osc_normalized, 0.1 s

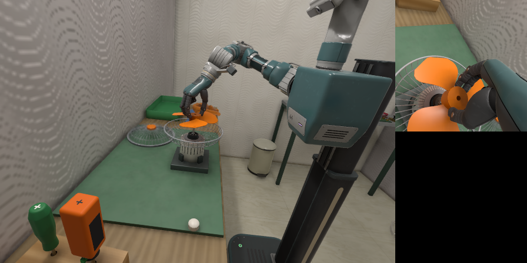R 452 -52 231, -4 -2 -100, 85 52 -5, 35, tips 16 21 124, 23 72 125, 6 71 125, -10 43 56, -22 42 51. Base. Camera 420 621 464, 2 -91 -42, -99 -6 8

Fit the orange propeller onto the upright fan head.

[0.002, 0.000, -0.021, -0.006, -0.011, 0.000, 0.57, 0.000, 0.000, 0.000, 0.000, 0.000, 0.000, 0.000, 0.000, 0.000, 0.000, 0.000, 0.000, 0.000, 0.000, 0.000, 0.000, 0.000, 0.000]
